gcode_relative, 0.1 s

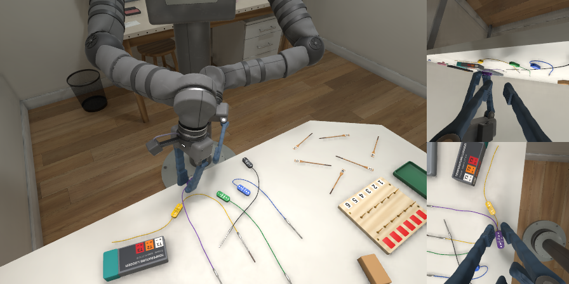R 665 -79 841, 13 -16 -98, -80 -60 -1, 14. L 605 -16 865, 90 -20 -39, 21 98 -1, 26. Camera 1042 -61 1381, -69 10 -72, 14 99 -1

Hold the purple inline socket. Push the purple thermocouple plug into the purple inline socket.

T1 G91 G1 X-3.1 Y-4.0 Z-3.4 A-0.5 B0.0 C-7.6 S0.0
T2 G91 G1 X-5.9 Y7.1 Z5.9
